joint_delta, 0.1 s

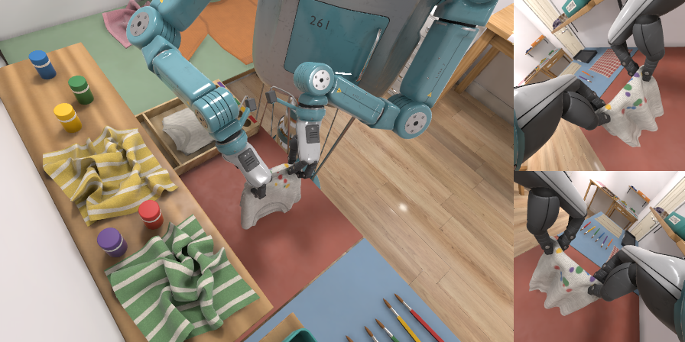R joints 42 37 -54 104 60 -61 1, 434 -90 216, -11 9 -99, 62 78 0, 3, tips 15 32 125, 21 49 125, 4 51 125. L joints 30 2 -68 110 -13 -115 92, 362 -12 215, 7 -12 -99, -87 -49 0, 3, tips 15 -34 124, 22 -51 126, 4 -54 124. Torso joints 431. Base. Camera 794 -81 866, -52 -2 -85, -22 97 11

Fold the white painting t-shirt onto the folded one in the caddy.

R496514512543469481569497t503533487i497480490m501491495 L516515511532526501459497t503470488i497522489m501506497 B500500500
